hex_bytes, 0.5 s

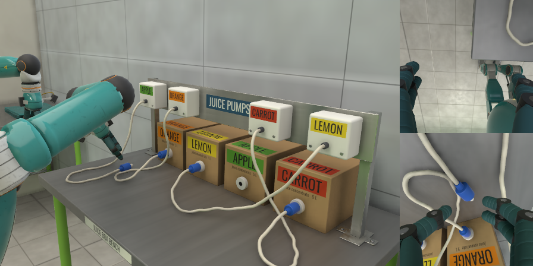R -285 395 1166, 42 86 28, -40 -9 91, 42, tips 0 -29 145, 12 30 146, -12 30 146. L -561 329 1168, -1 100 0, 66 1 -75, 126, tips 0 75 145, 12 -74 147, -12 -74 147. Base. Camera 469, 0 27 96, 100 -1 0

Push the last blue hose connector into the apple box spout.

84B7699215AB860407A7E8007DB80E80081A80180081B80E800800800800800800000800800800800800800800800800800800800
